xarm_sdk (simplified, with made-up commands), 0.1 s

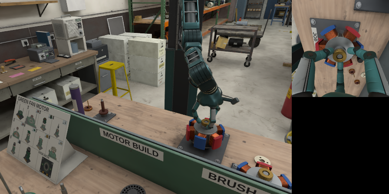R 515 108 897, 1 0 -100, 69 -72 1, 42, tips 0 -29 153, 26 15 153, -24 14 153. Base. Camera 1219 -12 1383, -87 -17 -47, -17 98 -3
arm.set_servo_cartesian([515.3, 107.6, 897.1, 179.5, -0.1, 43.6])
arm.set_gripper_position(239)
arm.move_thumb(0.0, -29.3, 152.7)
arm.move_index(26.1, 15.1, 152.8)
arm.move_middle(-24.1, 13.9, 152.6)
base.move(0.0, 0.0, 0.0)

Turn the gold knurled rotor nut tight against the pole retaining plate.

arm.set_servo_cartesian([515.4, 107.6, 897.9, 179.5, -0.1, 43.1])
arm.set_gripper_position(183)
arm.move_thumb(0.0, -23.3, 152.7)
arm.move_index(21.1, 12.1, 152.8)
arm.move_middle(-19.1, 10.9, 152.6)
base.move(0.2, 0.0, 0.0)
